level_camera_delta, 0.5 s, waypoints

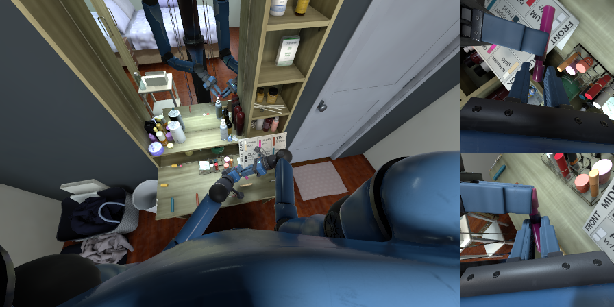R 73 754 353, -79 61 -7, 22 39 90, 15. L 36 727 363, 38 54 76, -74 67 -11, 25. Base. Camera 893, 0 85 53, 100 0 0

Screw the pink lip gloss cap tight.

R500500500500500500485 L499501502480526495499 B500500500
